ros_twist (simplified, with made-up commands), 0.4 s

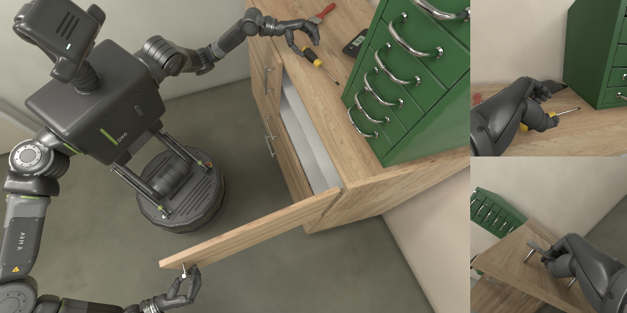R 499 -207 47, -27 96 -6, 96 27 0, 0, tips 15 49 121, 24 52 126, 4 48 124, -12 51 120, -29 57 110. L 398 603 242, 78 -9 -62, -45 -77 -45, 42, tips 15 -18 125, 21 -75 125, 4 -75 125, -13 -75 122, -28 -78 109. Camera 694 -83 830, -37 29 -88, 78 61 -12

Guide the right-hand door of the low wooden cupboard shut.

right_twist: {linear: {x: 0.000, y: 0.000, z: 0.000}, angular: {x: 0.00, y: 0.00, z: 0.00}}
right_gripper: {position: 0.000}
right_thumb: {thumb_x: 0.000, thumb_y: 0.000, thumb_z: 0.000}
right_index: {index_x: 0.000, index_y: 0.000, index_z: 0.000}
right_middle: {middle_x: 0.000, middle_y: 0.000, middle_z: 0.000}
right_ring: {ring_x: 0.000, ring_y: 0.000, ring_z: 0.000}
right_little: {little_x: 0.000, little_y: 0.000, little_z: 0.000}
left_twist: {linear: {x: -0.006, y: -0.011, z: 0.011}, angular: {x: 0.00, y: 0.00, z: -0.02}}
left_gripper: {position: 0.042}
left_thumb: {thumb_x: 0.000, thumb_y: 0.000, thumb_z: 0.000}
left_index: {index_x: 0.000, index_y: 0.000, index_z: 0.000}
left_middle: {middle_x: 0.000, middle_y: 0.000, middle_z: 0.000}
left_ring: {ring_x: 0.000, ring_y: 0.000, ring_z: 0.000}
left_little: {little_x: 0.000, little_y: 0.000, little_z: 0.000}
